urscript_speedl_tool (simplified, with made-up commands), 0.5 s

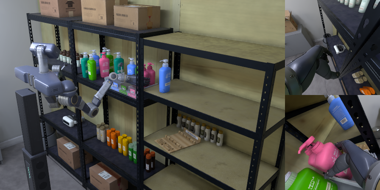R 5 699 2134, 71 20 68, 69 1 -72, 96, tips 11 -11 123, 22 109 123, 3 113 124, -13 112 120, -29 105 102. L -722 890 2559, 45 85 27, 66 -11 -74, 42, tips 15 -7 125, 15 -86 125, 6 -43 74, -10 -40 66, -21 -40 60. Base. Camera 1139, 0 37 93, 100 0 0

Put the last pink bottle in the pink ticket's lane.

right: speedl(in_tool([-0.009, 0.000, -0.056, 0.01, 0.00, -0.01]), a=5)
right: rq_move(0)
right: set_thumb([0.000, 0.000, 0.000])
right: set_index([0.000, 0.000, 0.000])
right: set_middle([0.000, 0.000, 0.000])
right: set_ring([0.000, 0.000, 0.000])
right: set_little([0.000, 0.000, 0.000])
left: speedl(in_tool([0.000, 0.000, 0.000, 0.00, 0.00, 0.00]), a=5)
left: rq_move(141)
left: set_thumb([0.000, 0.000, 0.000])
left: set_index([0.000, 0.000, 0.000])
left: set_middle([0.000, 0.000, 0.000])
left: set_ring([0.000, 0.000, 0.000])
left: set_little([0.000, 0.000, 0.000])
set_base([0.000, 0.000, 0.000])
